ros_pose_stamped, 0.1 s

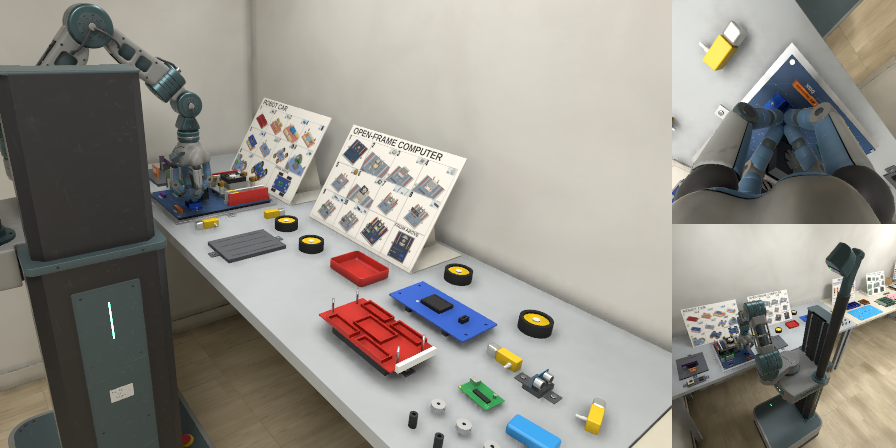R 203 -337 58, 0 -1 -100, 100 0 0, 7, tips 0 -14 157, 13 0 156, 0 13 156, -13 0 156. Base. Camera -1130 159 558, 73 -56 -39, -59 -80 5
pose: {position: {x: 0.2030, y: -0.3373, z: 0.0582}, orientation: {x: 0.707, y: 0.708, z: -0.003, w: 0.001}}
gripper: {position: 0.0075}
thumb: {thumb_x: 0.0000, thumb_y: -0.0137, thumb_z: 0.1565}
index: {index_x: 0.0131, index_y: 0.0000, index_z: 0.1562}
middle: {middle_x: 0.0000, middle_y: 0.0128, middle_z: 0.1563}
ring: {ring_x: -0.0130, ring_y: 0.0000, ring_z: 0.1562}
base: {forward: 0.0000, left: 0.0000, turn_left: 0.000}

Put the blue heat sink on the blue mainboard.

pose: {position: {x: 0.2030, y: -0.3373, z: 0.0544}, orientation: {x: 0.707, y: 0.708, z: -0.003, w: 0.001}}
gripper: {position: 0.0054}
thumb: {thumb_x: 0.0000, thumb_y: -0.0105, thumb_z: 0.1549}
index: {index_x: 0.0080, index_y: 0.0000, index_z: 0.1536}
middle: {middle_x: 0.0000, middle_y: 0.0072, middle_z: 0.1542}
ring: {ring_x: -0.0078, ring_y: 0.0000, ring_z: 0.1536}
base: {forward: -0.0002, left: 0.0000, turn_left: 0.000}
